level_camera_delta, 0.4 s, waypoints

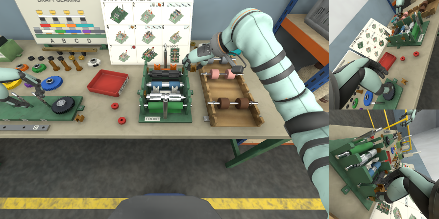R 106 317 403, 2 90 45, -100 1 4, 16, tips 13 24 104, 17 52 105, 3 53 106. L -347 270 217, 0 100 -1, -43 -1 -90, 25, tips 12 -21 104, 18 -59 106, 3 -59 105. Base. Head 0 42. Camera 460, 0 83 56, 100 0 0

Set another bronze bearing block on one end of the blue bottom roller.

R483509497500496500485t501512497i500492497m500497498 L500500500500500500501t500500500i500500500m500501500 E500499
